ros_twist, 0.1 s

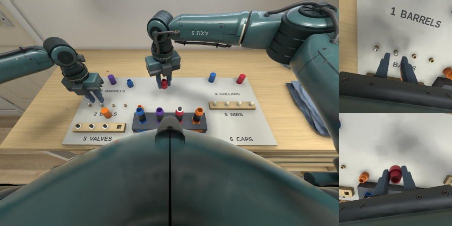R 482 23 101, 1 0 -100, 36 -93 0, 28. L 434 299 60, 1 0 -100, 1 -100 0, 26. Base. Head 0 57. Camera 99 0 479, 54 0 -84, 0 -100 0

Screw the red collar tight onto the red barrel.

right_twist: {linear: {x: -0.158, y: -0.065, z: 0.126}, angular: {x: 0.02, y: -0.01, z: 0.40}}
right_gripper: {position: 0.000}
left_twist: {linear: {x: 0.000, y: 0.000, z: 0.000}, angular: {x: 0.00, y: 0.00, z: 0.00}}
left_gripper: {position: 0.026}
cmd_vel: {linear: {x: 0.000, y: 0.000}, angular: {z: 0.00}}
head: {pan: 0.00, tilt: 0.00}
